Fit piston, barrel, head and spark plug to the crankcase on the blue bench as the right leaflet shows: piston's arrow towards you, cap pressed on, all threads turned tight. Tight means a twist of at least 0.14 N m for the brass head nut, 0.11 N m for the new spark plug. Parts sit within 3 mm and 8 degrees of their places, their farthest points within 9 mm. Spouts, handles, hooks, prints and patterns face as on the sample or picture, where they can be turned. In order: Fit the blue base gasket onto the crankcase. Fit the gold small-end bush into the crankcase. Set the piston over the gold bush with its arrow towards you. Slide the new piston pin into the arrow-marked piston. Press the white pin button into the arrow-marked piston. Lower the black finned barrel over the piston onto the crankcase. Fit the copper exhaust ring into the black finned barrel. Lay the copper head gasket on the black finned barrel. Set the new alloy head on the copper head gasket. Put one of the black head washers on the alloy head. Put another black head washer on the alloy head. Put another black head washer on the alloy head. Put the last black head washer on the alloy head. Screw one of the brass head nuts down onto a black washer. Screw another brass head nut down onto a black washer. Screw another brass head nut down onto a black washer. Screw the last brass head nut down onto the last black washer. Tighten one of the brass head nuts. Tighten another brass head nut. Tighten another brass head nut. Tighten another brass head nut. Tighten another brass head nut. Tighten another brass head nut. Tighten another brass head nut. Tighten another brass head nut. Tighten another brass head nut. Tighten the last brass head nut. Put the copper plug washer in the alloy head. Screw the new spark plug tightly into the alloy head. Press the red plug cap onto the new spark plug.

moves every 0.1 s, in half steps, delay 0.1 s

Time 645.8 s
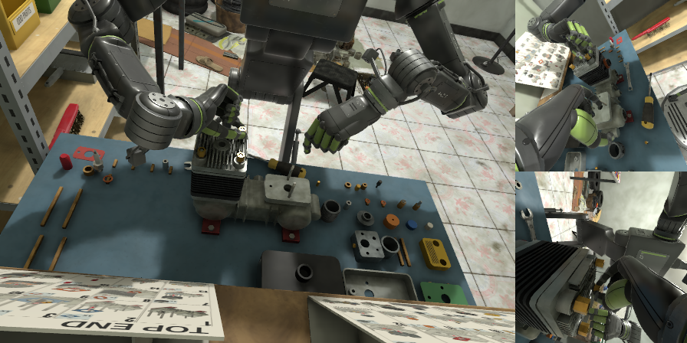C547 R508609375582554519481496598000t515536624i518557625m507543573r490541564l479539558e438583405 L556620380500600501595499531039t515490624i515416625m507457574r490460566l479461560e640598419

Rm500500497r500500497l501500497
R498498502500502500500m500500497r500500497
R498496509500510500500t510548462m500500497l500500498
R496496513500518500500t510546464i514446456m500500497r500500497l500500498
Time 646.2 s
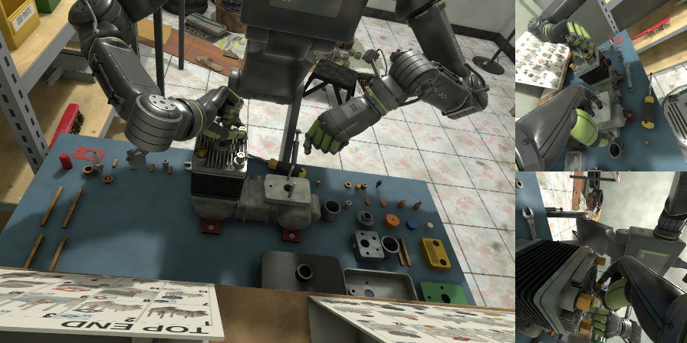C547 R508609374583554516484495599000t515541622i516561624m507544569r490540561l479539555e437583406 L556620380500600501595500531039t515490624i515416625m507457574r490460566l479461560e640598420

R496496513500522500500
R498496513500524500500m500500497r500501497l500501498
R498496513500526500500
R498496511500524498500t511548463i513448458m500500497e469496529
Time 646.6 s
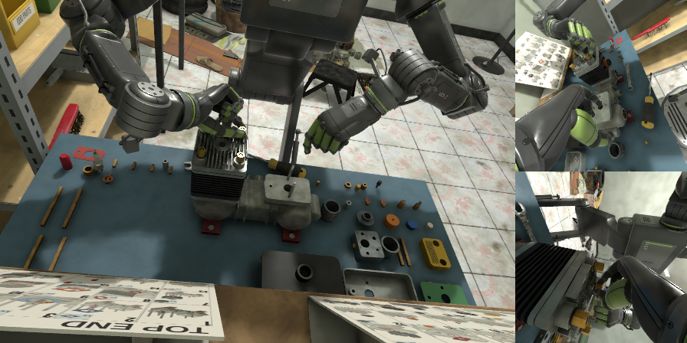C547 R508609375584555503499495600000t514539622i516560623m507544566r490541558l479540553e433584410 L556620380500600501595499531039t515490624i515416625m507457574r490460566l479461560e640598420

R498496511500514498500m500501498r500501498l500501499
hold
hold
R500496508500508500500
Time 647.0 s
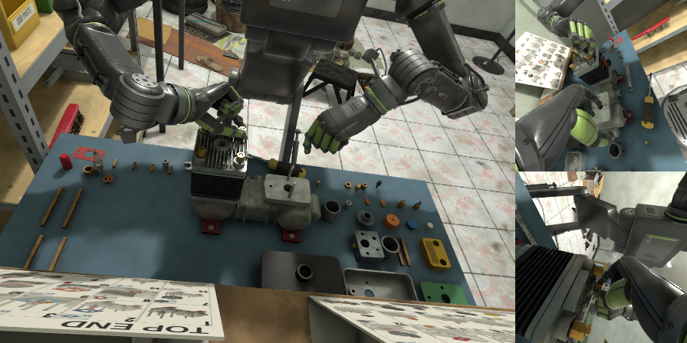C547 R508609375584554496508495600000t513539622i516560623m507545563r490542556l478541551e428584414 L556620380500600501595499531039t515490624i515416625m507457574r490460566l479461560e640598419

R502494510500516500500t513549462i513449460m500501499r499501500l500501500
R502494510500518500500
R502496510500518498500
R502496508500512498500
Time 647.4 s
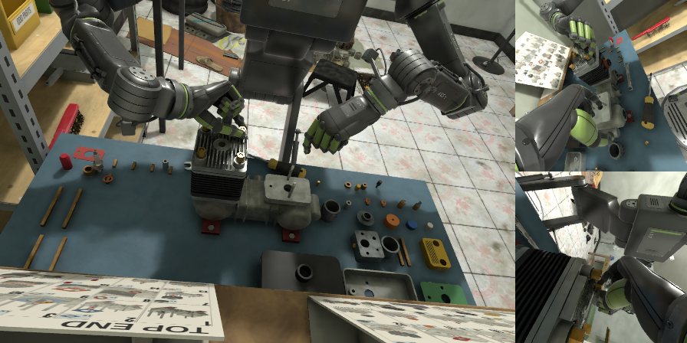C547 R508609375583554486520495598000t513539623i516559623m507546563r490543556l478542551e425584418 L555620380500600501595499531039t515490624i515416625m507457574r490460566l479461560e640598419

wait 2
Rt510542473i509458474
Rt503516494i502484494
Rt500499500i500501500
Rt500500499i500503500
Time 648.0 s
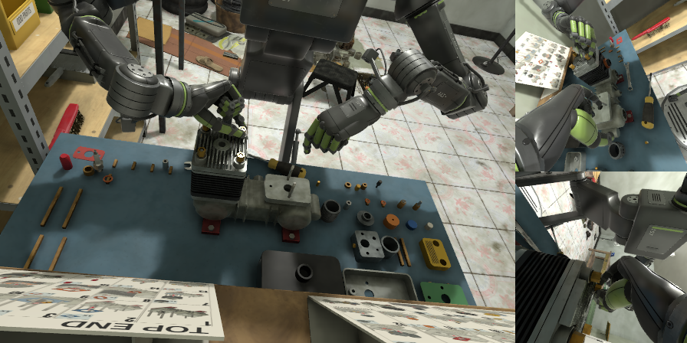C547 R508609376583554485521495598000t513537623i516558623m507545562r490543556l478542551e424584419 L555620380500600501595499531039t515490624i515416625m507457574r490460566l479461560e640598419

hold
hold
Rt502501501i499505502m499498512r500497510l501497508
R501498504500498500500t504511497i501494499m499498510r500498508l501497507
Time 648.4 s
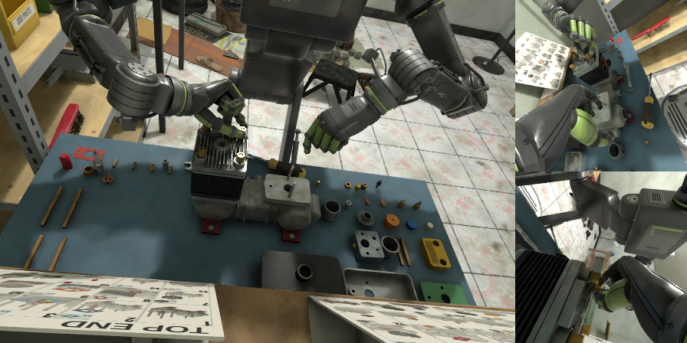C547 R508609376583554484522495598004t513535623i516561623m507545562r490543556l478542551e424584419 L555620380500600501595499531039t515490624i515416625m507457574r490460566l479461560e640598419

R500498500500480500500t505522492i503482494m500500504r500500503l501499503
R500498498500458500500t505526489i504478491m500500497r500500497l501501498
R501498496500450502500t504521491i502485494r500500497
R501500496500452502500t503517494i500490496m500500497r500500497l500500498
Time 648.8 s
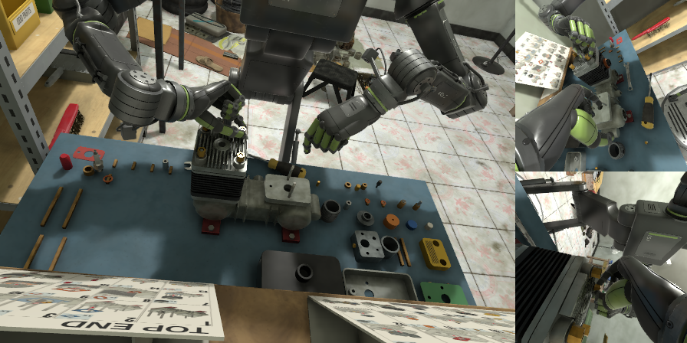C547 R508609375585553501502495600000t515537623i519559623m506543569r490541561l479540556e433584410 L555620380500600501595499531039t515490624i515416625m507457574r490460566l479461560e640598419

R500500500500470500500t502513496i499492497m500500497r500501497l500500498
R501498504t501509497i499493498m500500497l500500498
Rt501506499i500496499m500500497r500501497l500501498
R501498506498498502500t501504499i500498499l500501498
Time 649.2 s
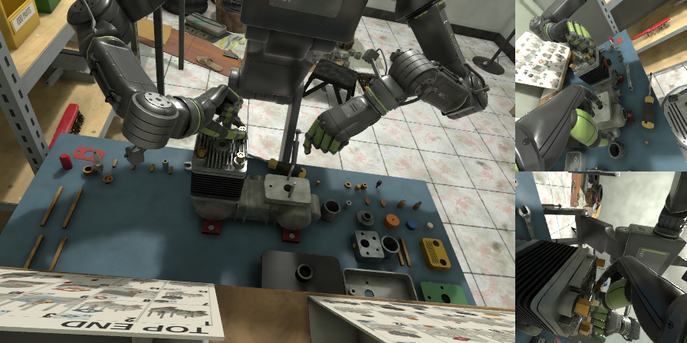C547 R508609375583553516485495599000t515537623i516561624m506543565r490541558l478540553e437584406 L556620380500600501595499531039t515490624i515416625m507457574r490460566l479461560e640598419

Rt501503499i500501500m500501499r500501499
Rt500502499m500501501r500500501l501500500
Rt500507498i500497499m500500503r500500502l501500502
R503500506t503526489i503478491r500499503
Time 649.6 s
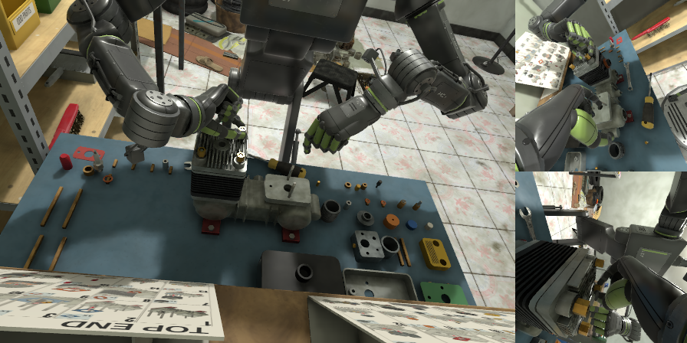C547 R508609375583554516484495599002t515536624i516562624m506544564r490542557l478541552e437584406 L555620380500600501595499531039t515490624i515416625m507457574r490460566l479461560e640598419

R505502505t507544473i508462476r500500501
Rt510552460i511455465m500501499r500501499l500500499e502496498
Rm500501498r500501498
Ri511454464m500501497r500501498l500501498
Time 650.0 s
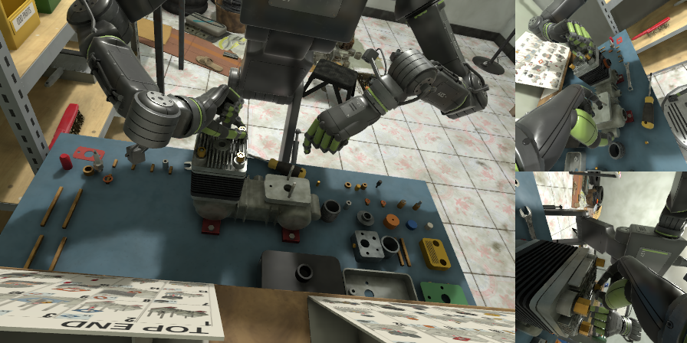C547 R508609375583554515484496599000t515540623i516560623m506544566r490542559l478541553e437583406 L555620380500600501595499531039t515490624i515416625m507457574r490460566l479461560e640598419

Rr500501498
Rt510547463
R502500512
hold
R502500512500502500500
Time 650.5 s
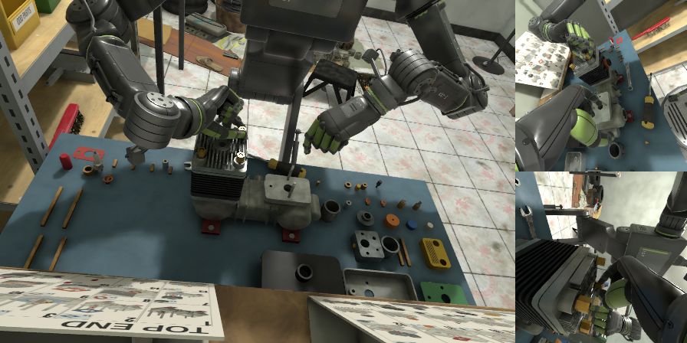C547 R509609374583554515484496599000t515541622i516561623m507545563r490543556l478542551e437583406 L555620380500600501595499531039t515490624i515416625m507457574r490460566l479461560e640598420

R503500514502520500500
R501500516502540500500
R502500518500548500500
R503500516500546500500
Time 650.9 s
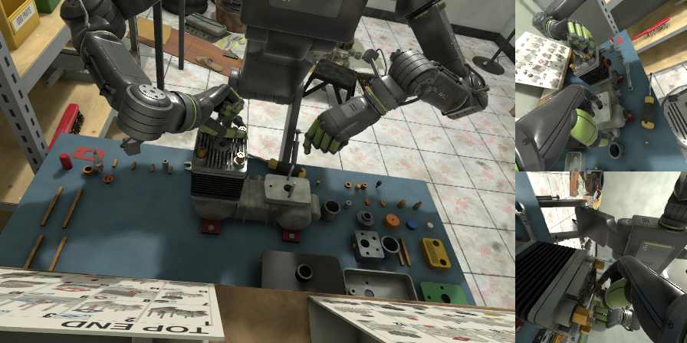C547 R508609375584554499505495600000t514540622i516560622m507545563r490543556l478542551e429584414 L555620380500600501595499531039t515490624i515416625m507457574r490460566l479461560e640598420

R504500511500530500500t512549461i511454466m500500499e469496537
Ri510455468
R503498506
hold
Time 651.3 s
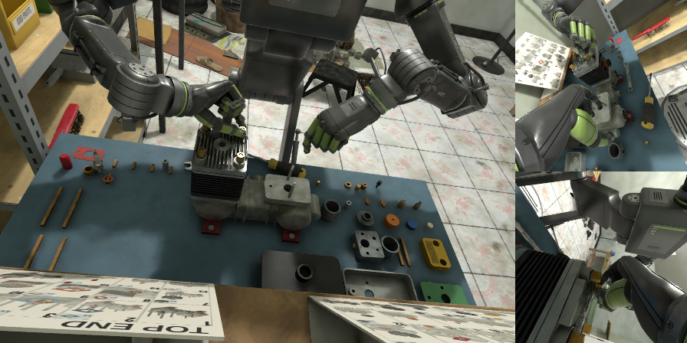C547 R509609375582554484522495597000t512539623i517559621m507545563r490543556l478542551e425584419 L555620381500600501595499531039t515490624i515416625m507457574r490460566l479461560e640598420

R504498507500502500500
R504498509500514500500
R504498509500524500500t514550460i510456469
R504498509498518498500
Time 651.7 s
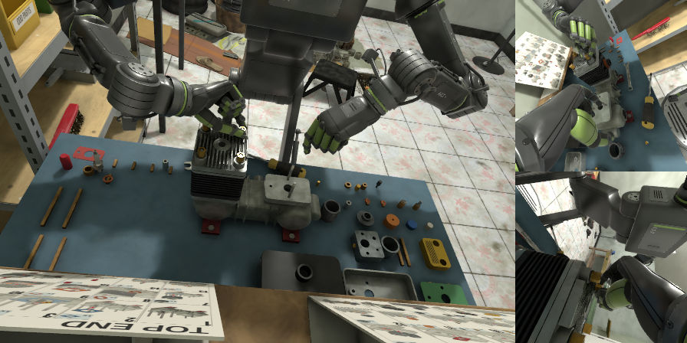C547 R509609375582554481526494596000t512539623i517559621m507545562r490543556l478542551e423584421 L555620380500600501595499531039t515490624i515416625m507457574r490460566l479461560e640598420

R504498507498508498500
hold
Rt515551459i510457471
Rt512544471i507465480
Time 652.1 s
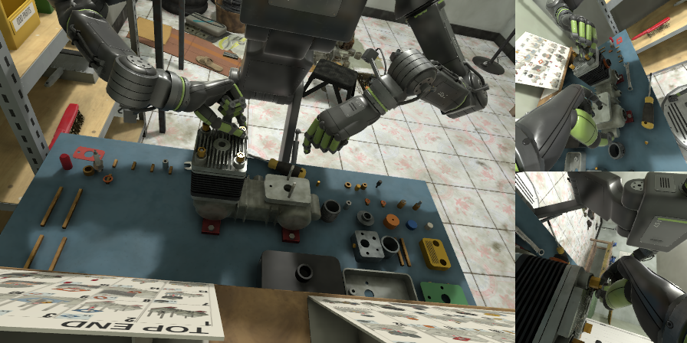C547 R509609375581554475533495594000t512539623i517559621m507545562r490543556l478542551e421583424 L555620380500600501595499531039t515490624i515416625m507457574r490460566l479461560e640598420

Rt504517494i502487496
Rt500499500i500501500
hold
R504500501
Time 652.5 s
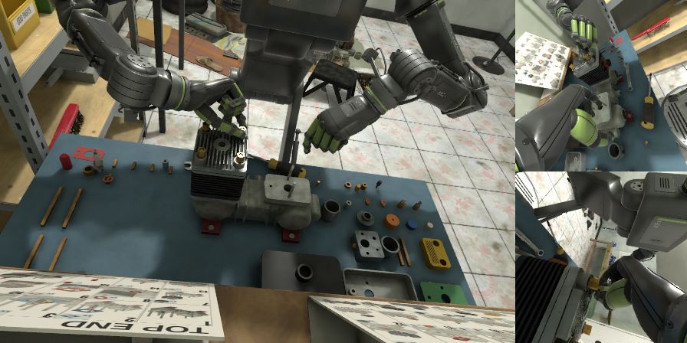C547 R509609376581554475533495594002t511535624i517559621m507545562r490543556l478542551e421583424 L555620381500600501595499531039t515490624i515416625m507457574r490460566l479461560e640598420

hold
Rt504506499i499507503m500499511r500497509l501497508
Rt505514496i500498501m500499509r500497507l501498506
Rt506524491i502487497m500500503r500499502l500499502
